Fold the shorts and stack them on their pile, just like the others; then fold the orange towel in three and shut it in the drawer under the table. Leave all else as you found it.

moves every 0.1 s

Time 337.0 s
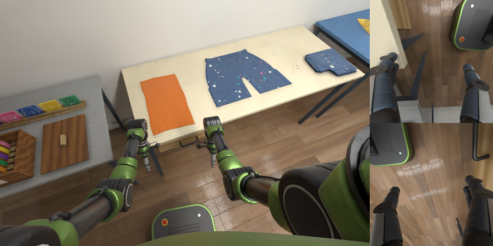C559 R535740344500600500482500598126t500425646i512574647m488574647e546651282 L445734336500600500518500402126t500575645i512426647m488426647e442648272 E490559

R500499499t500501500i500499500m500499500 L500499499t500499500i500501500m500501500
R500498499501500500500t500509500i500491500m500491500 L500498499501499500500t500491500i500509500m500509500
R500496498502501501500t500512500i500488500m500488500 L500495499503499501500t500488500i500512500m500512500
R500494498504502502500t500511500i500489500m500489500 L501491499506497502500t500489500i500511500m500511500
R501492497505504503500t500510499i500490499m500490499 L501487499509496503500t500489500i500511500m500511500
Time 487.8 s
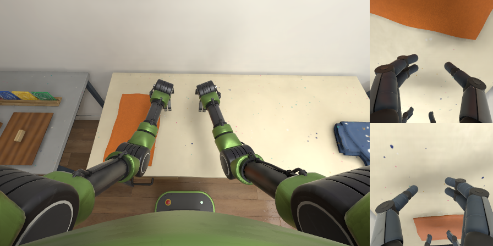C563 R524711388500600500493500400054t500464645i512535646m488535647e541645287 L474711389500600499493501600052t500535646i512466647m488466647e451644289 E500563

B503558500
B503556501
B503554501
B503551501
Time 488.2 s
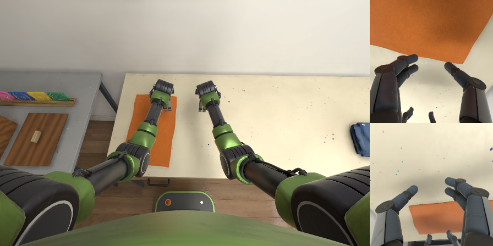C563 R523711389500600500493500400054t500464645i512535646m488535647e544645287 L474711389500600499493501600052t500535646i512466647m488466647e454644289 E500563

B503548500
B503546500
B502543500
B502540501
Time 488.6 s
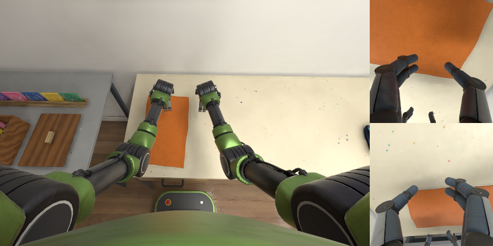C563 R524711388500600500493500400054t500464645i512535646m488535647e542645287 L474711389500600499493501600052t500535646i512466647m488466647e452644288 E500563

B502537501
B502534500
B502531500
B502528500
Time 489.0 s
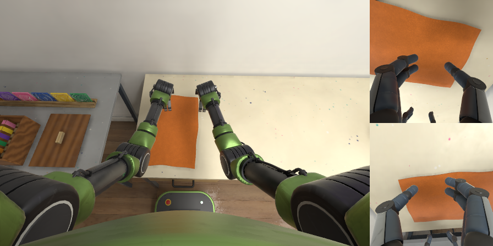C563 R524711388500600500493500400054t500464645i512535646m488535647e543645287 L474711389500600499493501600052t500535646i512466647m488466647e453644289 E500563

B502524500
B501521500
B501518500
B501515500
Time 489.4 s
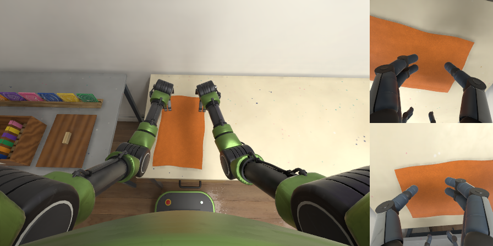C563 R524711388500600500493500400054t500464645i512535646m488535647e544645287 L474711389500600499493501600052t500535646i512466647m488466647e454644288 E500563

B501511500
B500507500
B500504500
hold
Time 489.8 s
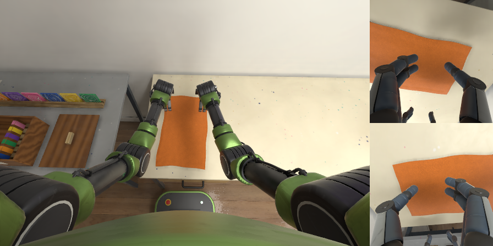C563 R524711388500600500493500400054t500464645i512535646m488535647e544645287 L474711389500600499493501600052t500535646i512466647m488466647e455644288 E500563

hold
hold
hold
hold
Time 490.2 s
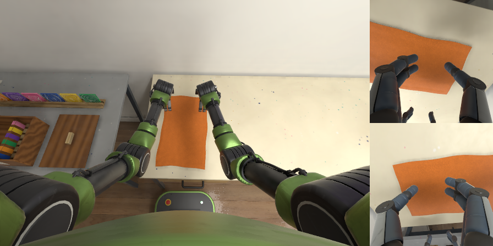C563 R523711388500600500493500400054t500464645i512535646m488535647e543645287 L473711389500600499493501600052t500535646i512466647m488466647e454644288 E500563

hold
hold
Re500502502 Le500502502
R500498499e500506501 L500498499e500506501
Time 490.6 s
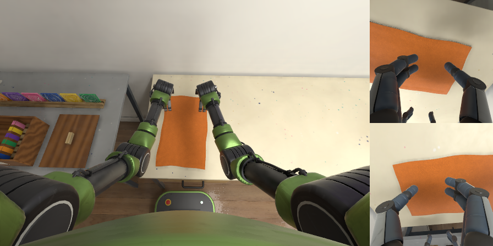C563 R523711389500600500493500400054t500464645i512535646m488535647e544645287 L473711390500600499493501600052t500535646i512466647m488466647e454644288 E500563

Re500510501 Le500510501
Re500512501 Le500512501
Re500515501 Le500515501
Re500517501 Le500517501
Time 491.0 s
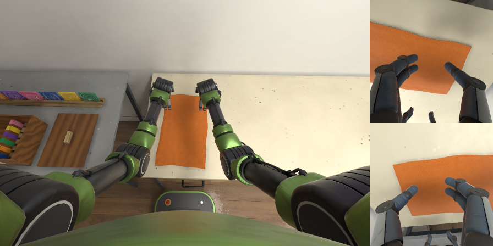C563 R523706389500600500493500400054t500464645i512535646m488535647e544645287 L473707389500600499493501600052t500535646i512466647m488466647e454644288 E500563

Re500520501 Le500520501
Re500521502 Le500521502
Re500523502 Le501523502
Re500524503 Le501524503
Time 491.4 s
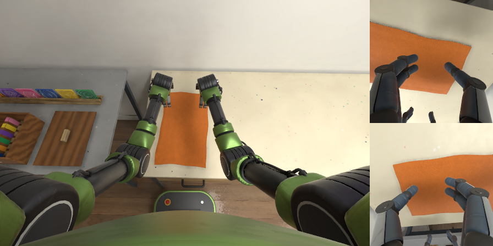C563 R523699389499600501493500400054t500464645i512535646m488535647e544645287 L473699389500600500493500600052t500535646i512466647m488466647e454644288 E500563

Re499525504 Le501525504
Re499525504 Le501525504
Re499524505 Le501524505
Re499523505 Le501523505
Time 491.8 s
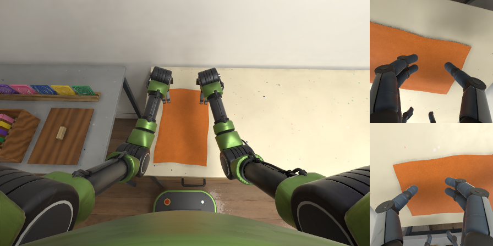C563 R523690389500600501493500400054t500464645i512535646m488535647e544645287 L473690390500600500493500600052t500535646i512466647m488466647e454644288 E500563

Re499523506 Le501523506
Re499523507 Le501523506
Re498523507 Le502523507
Re498523507 Le502523507
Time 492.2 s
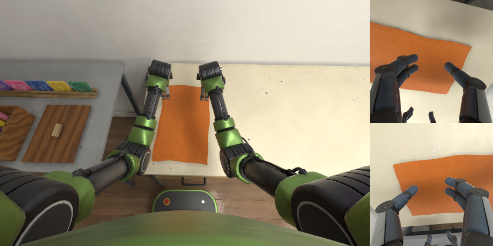C563 R523681389499600501493501400054t500464645i512535646m488535647e543644289 L473681390500600500493500600052t500535646i512466647m488466647e454643290 E500563

Re498523508 Le502523508
Re498521508 Le502521508
R500500499e498517507 Le502517507
Re499514506 L500500499e501514506
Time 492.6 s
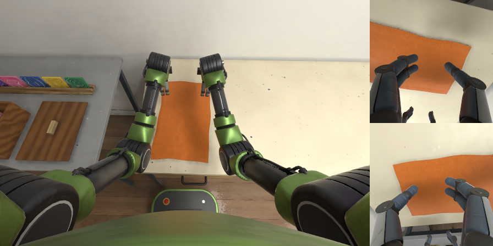C563 R523673389500600501493500400054t500464645i512535646m488535647e543643290 L473672390500600500493500600052t500535646i512466647m488466647e455642292 E500563

Re499511505 Le501511505
hold
Re499506504 Le501506504
hold
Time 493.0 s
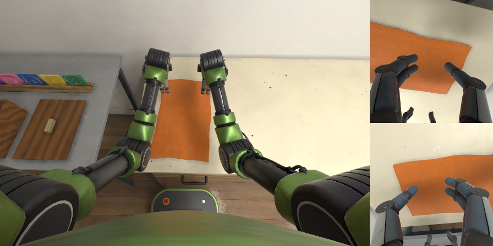C563 R523669389500600500493500400054t500464645i512535646m488535647e542642292 L473669390500600499493501600052t500535646i512466647m488466647e455642293 E500563

hold
hold
hold
R501501502t500504500i500496500m500496500 L500500502t500496500i500504500m500504500
R501502505i500497500m500497500 L501501505t500493498i500505499m500505499
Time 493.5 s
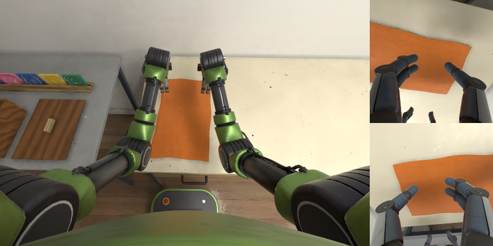C563 R523668389500600500493500400053t500465645i512534646m488534647e542642292 L473668390500600499493501600051t500535646i512466647m488467647e455641293 E500563

R501504511t500514497i500489498m500489498 L501502510500501500500t500496500i500503500m500503500
R501505515t500503500i500498500m500497500 L502504514t500493498i500506499m500506499
R501508519t500512497i500490498m500490498 L502506519500502500500t500501500i500501500m500500501
R501510521t500495502i500502501m500503501 L503508521501502500500t500502500m500499500
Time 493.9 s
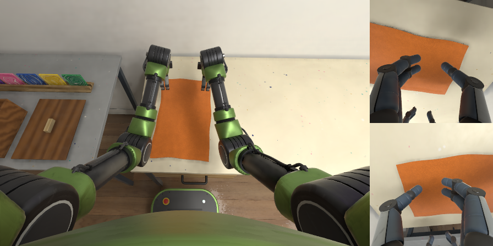C563 R524670393500600500493500400037t500473644i512528646m488527646e542640295 L474669394500600499494501600039t500528645i512472646m488472646e456639297 E500563

R501512523 L503510522501502500500t500503501m500498500
R501514522t500493502 L503511522501502500500
R501514521 L502513521500502500500i500499500
R501515519 L502514520501502500500
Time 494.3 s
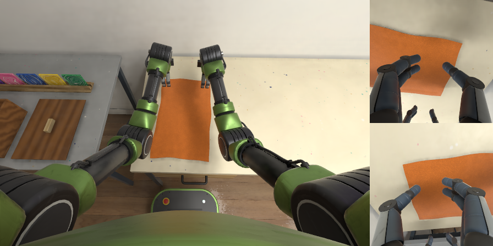C563 R524675401500600500493500400043t500469646i512529646m488530647e542636301 L475673402500600499497501600044t500531645i512471646m488470646e456635302 E500563

R501516518i500501500 L502516518501502500500
R501517516 L502517517501502500500
R501517514 L502517516501502500500
R501518512 L501518515
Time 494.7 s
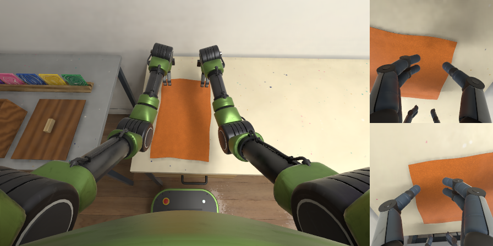C563 R524680407500600500493500400044t500469646i512530646m488530647e541633305 L475678408500600499499501600044t500531645i512470646m488470646e457631307 E500563

R501519511 L501519513
R501521510500500499500 L501520512
R501522509 L501523511
R501523508 L501525510
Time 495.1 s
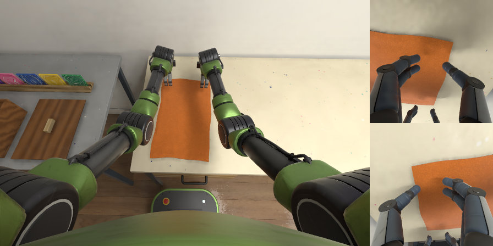C563 R524688411500600500493500400044t500469646i512530646m488530647e541630309 L476686413500600500500500600044t500531645i512470646m488470646e458627311 E500563

R500522505 L500525508
R500519504 L500522506
R500515502 L500517503
R501510501 L500512502
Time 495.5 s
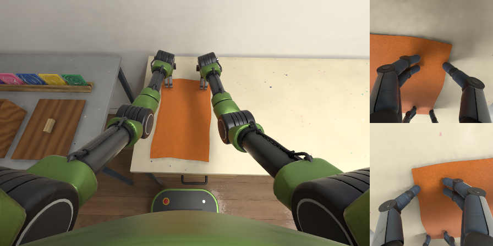C563 R525695413500600499493499400044t500469646i512530646m488530647e540627311 L476695416500600500500500600044t500531645i512470646m488470646e458623315 E500563

R501505500 L500507500
Rt500499500
hold
Lt500501500
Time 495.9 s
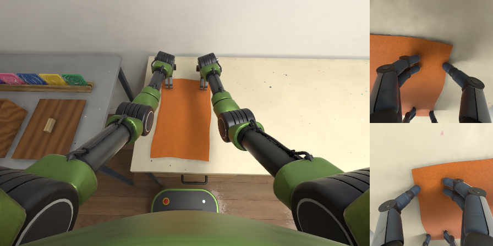C563 R525696415500600500493500400044t500470645i512530646m488531646e540626313 L476696417500600500500500600044t500530645i512470646m488469646e459622317 E500563

Li500500501m500501501
R500504498t500498500m500499500
R500504497499500500500t500504500i500495500m500495500 L500503497499501500500t500496500i500504500m500505500
R500504495497500500500 L500504495496501500500i500505500
R500504494496500501500 L500504494496500500500i500505500m500505500
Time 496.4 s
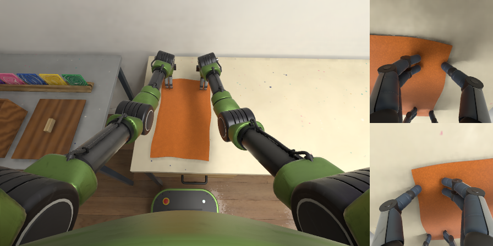C563 R524695414500600499493499400039t500472645i512528646m488528646e540626313 L476696417500600498500502600039t500528645i512472646m488472646e459621317 E500563

R500504493496500500500t500504500i500496500m500496500 L500503494496500500500t500496500i500505500m500505500
R500504493497500500500t500504500i500496500m500496500 L500504493t500496500i500505500m500505500
R500504492t500504500i500496500m500496500 L500504492498500500500i500505500m500505500
R500504492498500500500t500504500i500496500m500496500 L500504492498500500500t500496500i500505500m500505500
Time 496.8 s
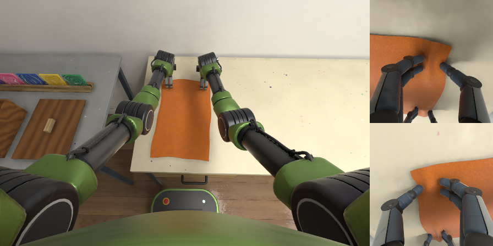C563 R524695413500600497493497400031t500475645i512523646m488523646e540626313 L476695416500600497500503600031t500525645i512477647m488477646e459621317 E500563

R500504492497500500500t500504500i500496500m500496500 L500504492i500505500m500505500
R500504492i500496500m500496500 L500504492497500500500t500496500i500505500m500505500
R500504493497500500500t500504501i500496501m500496501 L499504492i500505500m500505500
R500504493497500500500i500496501m500496501 L499504492497500500500t500497501i500505500m500504500
